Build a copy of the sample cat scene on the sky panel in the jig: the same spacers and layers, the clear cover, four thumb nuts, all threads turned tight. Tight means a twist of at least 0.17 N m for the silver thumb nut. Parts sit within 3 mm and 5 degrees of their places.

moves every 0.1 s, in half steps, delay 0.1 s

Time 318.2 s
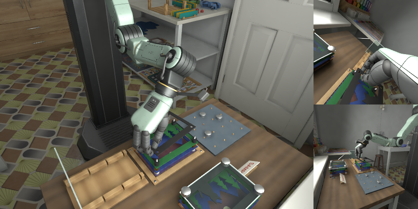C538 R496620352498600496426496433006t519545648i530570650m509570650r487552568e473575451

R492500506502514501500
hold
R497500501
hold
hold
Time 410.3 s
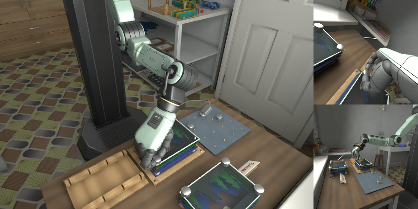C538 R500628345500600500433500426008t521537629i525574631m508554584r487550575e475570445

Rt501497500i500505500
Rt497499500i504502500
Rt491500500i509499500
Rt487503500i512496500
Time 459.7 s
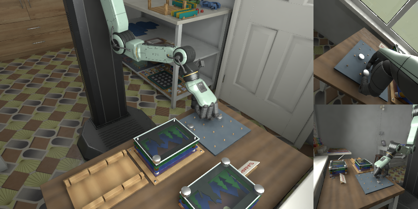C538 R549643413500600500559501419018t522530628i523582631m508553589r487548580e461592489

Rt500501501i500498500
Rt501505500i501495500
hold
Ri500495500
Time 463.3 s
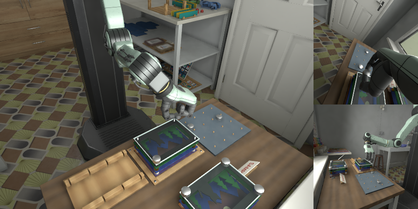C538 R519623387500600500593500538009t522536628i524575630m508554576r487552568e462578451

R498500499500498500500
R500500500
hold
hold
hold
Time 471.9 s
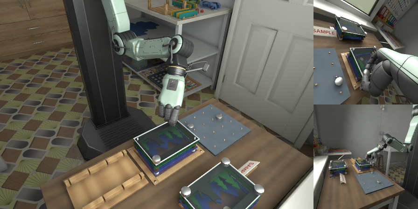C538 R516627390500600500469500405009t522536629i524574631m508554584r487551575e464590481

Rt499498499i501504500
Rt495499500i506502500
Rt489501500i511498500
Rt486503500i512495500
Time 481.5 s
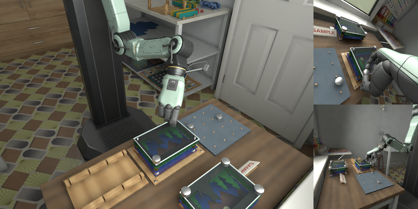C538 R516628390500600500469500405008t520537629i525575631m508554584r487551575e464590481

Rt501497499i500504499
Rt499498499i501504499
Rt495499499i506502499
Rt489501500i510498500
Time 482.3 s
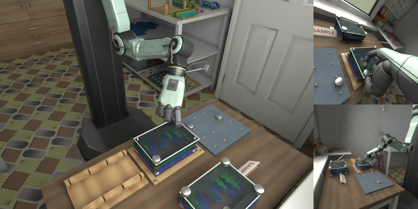C538 R517628389500600500469500405008t509536628i538574630m508554584r487551575e464590481

Rt505508499i495493499
Rt506506499
Rt506504499
Rt507504498i497497498
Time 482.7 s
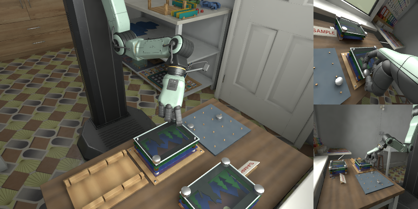C538 R517627390500600500469500405002t509540629i535569631m508554584r487551575e464590481

Rt507503498i495498498
Rt508504497i494498497
Rt509504497i494498497
Rt509504497i495497497
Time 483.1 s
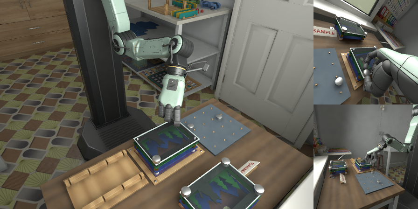C538 R517627389500600500469500405006t513538629i532572631m508554584r487551575e464590481

Rt508505497i495495497
hold
Rt502499500i497500500
Rt501498500i499503500
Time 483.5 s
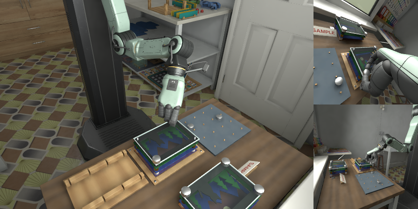C538 R516628390500600500469500405009t522536629i525575631m508554584r487551575e464590481

Rt500497500i500504500
Rt497498499i504503499
Rt492500499i509500499
Rt487502500i512496500
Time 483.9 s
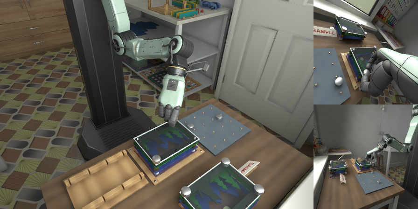C538 R517628389500600500469500405014t522533629i525579631m508554584r487551575e464590481

Rt488504500i511494500
Rt493505500i505494500
Rt500507499i499494499
Rt505508499i496493499
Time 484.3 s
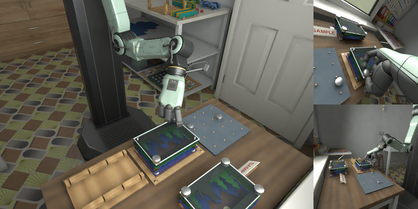C538 R517628389500600500469500405007t508537629i538573630m508554584r487551575e464590481

Rt506506499i496494498
Ri497496499
Rt506504498i497497498
Rt507503498i496498498
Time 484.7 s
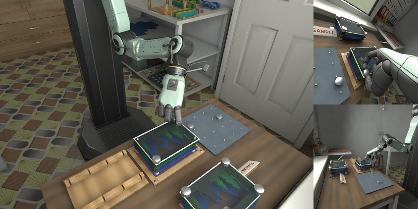C538 R516627390500600500469500405002t510540629i535569630m508554584r487551575e464590481

Rt508503498i495498498
Rt508504498i494498498
Rt509504498i494497498
Rt508504498i494496498
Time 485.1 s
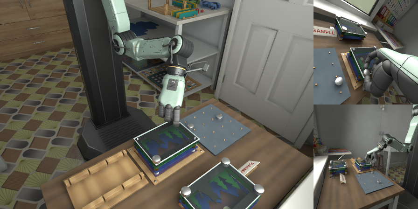C538 R517627390500600500469500405006t515538629i531573631m508554584r487551575e464590481

Rt507505497
Rt504499499i498500499
Rt502499499i499502499
Rt502498499i500505499
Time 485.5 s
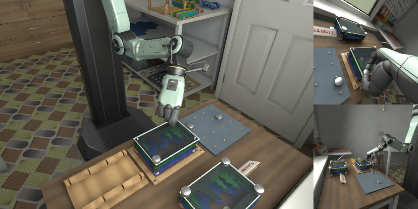C538 R516628389500600500469500405009t521536629i524575631m508554584r487551575e464590481

Rt499498499i501503500
Rt494499500i507501500
Rt488501500i511497500
Rt486504500i512495500
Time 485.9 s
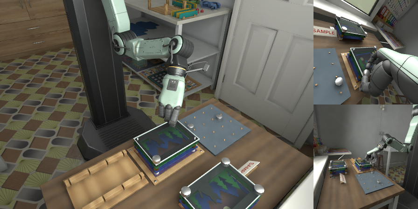C538 R517628389500600500469500405014t520533628i526579631m508554584r487551575e464590481

Rt491505500i508494500
Rt498506500i502494500
Rt504507499i497493498
Rt506508499i495493498
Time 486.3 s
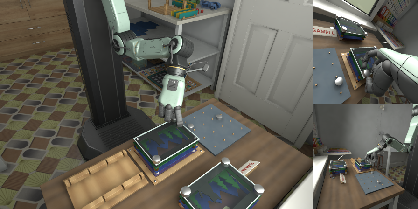C538 R517628389500600500469500405005t507538629i538572631m508554584r487551575e464590481

Rt506505499
Ri497497499
Rt506503498i496498498
Rt507503498i495498498
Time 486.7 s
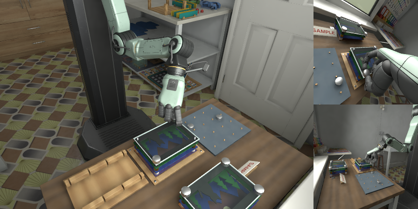C538 R516627390500600500469500405002t510540629i535569630m508554584r487551575e464590481

Rt508503498i494498498
Rt509504498i494498498
Rt509504498i495497498
Rt508505497i496496497
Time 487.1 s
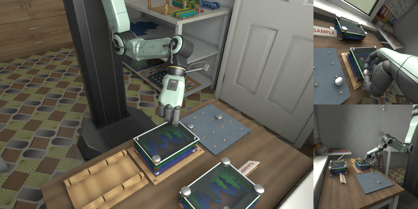C538 R517628390500600500469500405007t516537629i529573631m508554584r487551575e464590481

Rt506505497
Rt503499499i498501500
Rt501498499i499504500
Rt500498499i500504500
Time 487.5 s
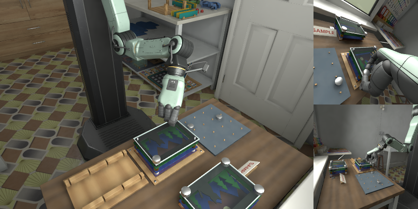C538 R516628390500600500469500405009t522536629i524575631m508554584r487551575e464590481

Rt496499500i505502500
Rt490500500i509499500
Rt486503500i512496500
Rt488504500i510495500
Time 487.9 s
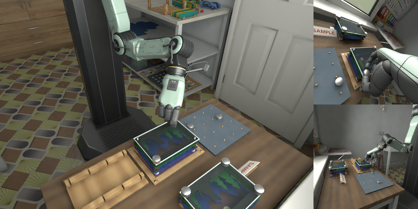C538 R517628389500600500469500405013t518534629i529578631m508554584r487551575e464590481

R500502500t495505500i504494500
Rt502507499i499493498
Rt505508499i495492498
Rt506506499
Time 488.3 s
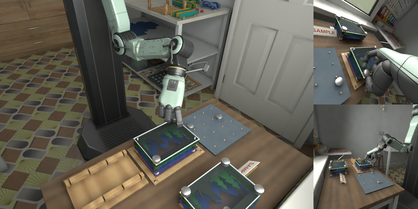C538 R517628389500600500469500405004t507539629i537571630m508554584r487551575e464590481

Rt506505499
Rt507504498i497497498
Ri496498498
Rt508503498i494498498
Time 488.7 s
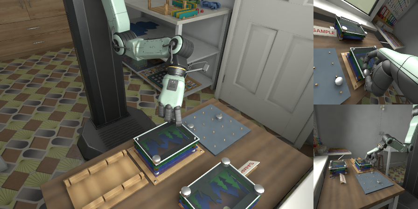C538 R516628390500600500469500405003t510539629i535569631m508554584r487551575e464590481

Rt509504498i494498498
Rt509504498i494497498
R500500500t508505497i495496497
Rt507505497
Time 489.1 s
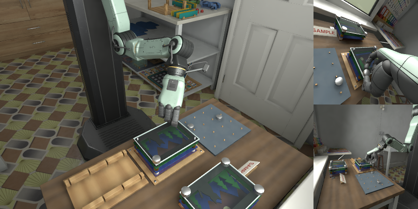C538 R517628390500600500469500405008t517537630i528574631m508554584r487551575e464590481

Rt504499499i498500499
Rt502498499i499503500
Rt501497499i500504500
Rt498498500i503503500
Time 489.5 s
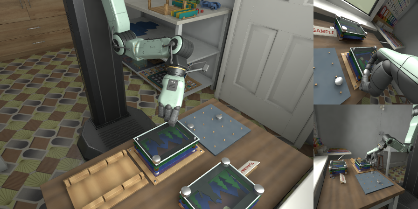C538 R516628390500600500469500405011t522535629i524576631m508554584r487551575e464590481

Rt493500500i508500500
Rt488502500i512497500
Rt487504500i512495500
Rt492505500i506494500
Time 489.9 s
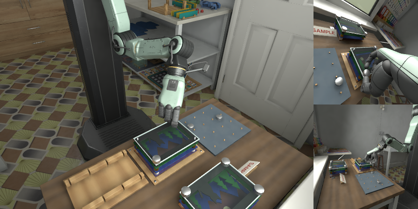C538 R517628389500600500469500405012t515534629i532578631m508554584r487551575e464590481

Rt498506500i500494499
Rt504508499i496493498
Rt505508499i495493498
Rt506505499i497496499
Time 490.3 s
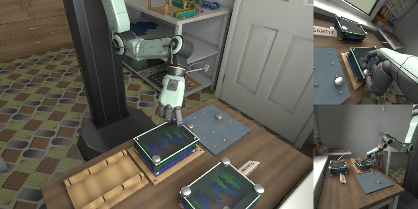C538 R517628390500600500469500405003t508540629i536570630m508554584r487551575e464590481

Rt506504498i497497498
Rt507503498i496498498
Rt508503498i495498498
Rt508503498i494498498
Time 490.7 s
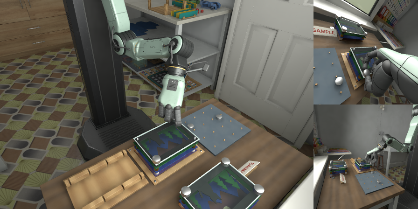C538 R517628390500600500469500405004t511539629i534570631m508554584r487551575e464590481

Rt509504498i495497498
Rt508505497i495496497
Rt508505497i496495497
Ri497495498
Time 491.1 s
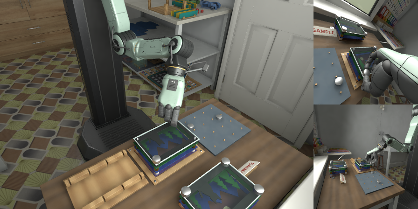C538 R516628390500600500469500405008t518537629i527574631m508554584r487551575e464590481

Rt503499499i499502500
Rt501497499i500504500
Rt499498499i501504499
Rt495499500i506502500
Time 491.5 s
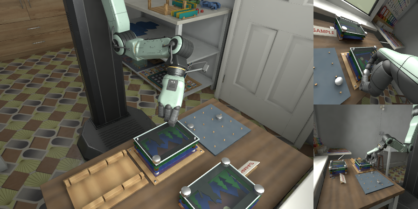C538 R516628390500600500469500405011t522535629i524577631m508554584r487551575e464590481

Rt489501500i510498500
Rt487503500i513495500
Rt490504500i509494500
Rt497505500i503494499
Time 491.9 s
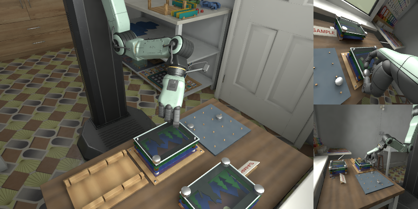C538 R517628389500600500469500405011t512535628i535576631m508554584r487551575e464590481

Rt502507499i497493498
Rt505508499i495493498
Rt506506499i496495499
Ri497497499
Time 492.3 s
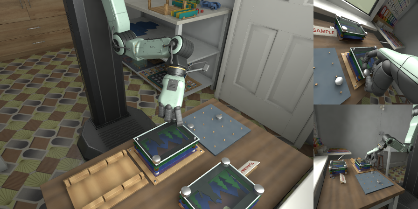C538 R517628390500600500469500405002t509540629i536569629m508554584r487551575e464590481

Rt506504498i496498498
Rt507503498i495498498
Rt508503498i495498498
Rt509504498i495497498
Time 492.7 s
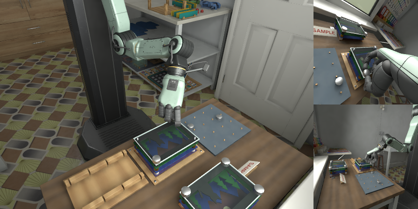C538 R517628390500600500469500405005t512539629i533571630m508554584r487551575e464590481

Rt509504498i495497498
Rt508505497i495496498
Rt506505497
Rt503499499i498501500
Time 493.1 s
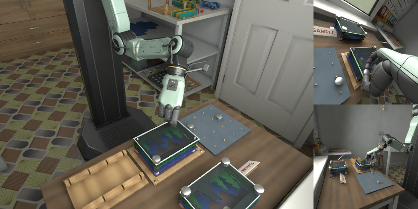C538 R516628390500600500469500405008t520536629i526574631m508554584r487551575e464590481

Rt502498499i499504500
Rt501497499
Rt497499500i503503500
Rt491500500i509500500
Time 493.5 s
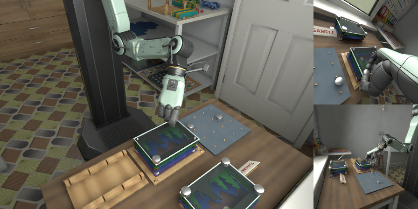C538 R517628390500600500469500405012t523534628i524578631m508554584r487551575e464590481

Rt486502500i512496499
Rt487504500i511494500
Rt494505500i505494499
Rt501507499i500494499
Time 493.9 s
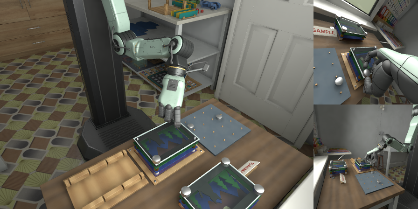C538 R517628389500600500469500405010t509535628i536575631m508554584r487551575e464590481

Rt505508499i496493498
Rt506506499i495494498
hold
Rt506504499
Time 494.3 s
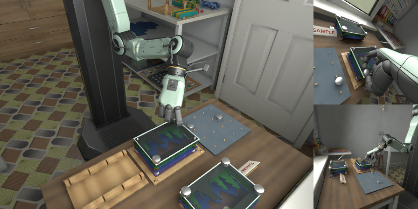C538 R517628390500600500469500405002t509540629i536569630m508554584r487551575e464590481

Rt507503498i496497498
Rt508503498i495498498
Rt509503498i494498498
Rt509504498i494497498
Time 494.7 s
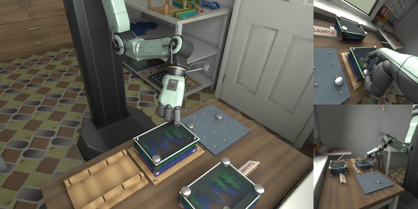C538 R516628390500600500469500405005t513538629i532571631m508554584r487551575e464590481

Rt508504497i495496498
Rt507505497i496495498
Rt503499499i497500500
Rt502499499i499502499
